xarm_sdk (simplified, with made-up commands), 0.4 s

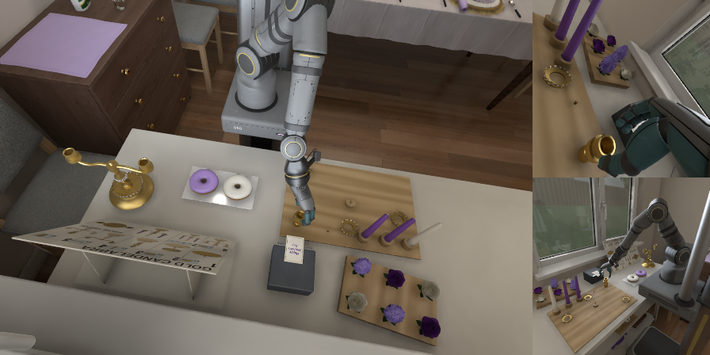R 437 202 880, 0 0 -100, 88 47 0, 44, tips 13 11 104, 18 68 106, 3 68 105. Base. Camera 775 108 1597, -52 -3 -86, -15 99 5
arm.set_servo_cartesian([437.4, 201.9, 879.7, -179.9, 0.1, 118.0])
arm.set_gripper_position(464)
arm.move_thumb(12.5, 11.2, 104.4)
arm.move_index(18.1, 67.9, 105.6)
arm.move_middle(3.0, 67.7, 105.1)
base.move(0.0, 0.0, 0.0)

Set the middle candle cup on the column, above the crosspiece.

arm.set_servo_cartesian([436.7, 201.5, 857.3, -179.9, 0.1, 118.1])
arm.set_gripper_position(396)
arm.move_thumb(12.5, 13.4, 104.4)
arm.move_index(18.1, 64.9, 105.6)
arm.move_middle(3.0, 65.4, 105.1)
base.move(-0.1, 0.1, 0.0)
